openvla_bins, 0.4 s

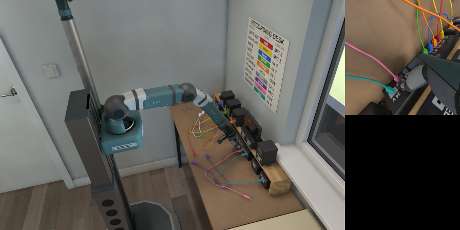R 421 214 1604, 63 77 4, 5 -9 99, 0, tips 9 35 124, 17 55 126, 6 45 63. Base. Camera 1219, -9 -79 -60

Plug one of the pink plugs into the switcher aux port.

132 128 130 128 128 128 0 127 130 127 128 127 127 128 128 128 128 128 128
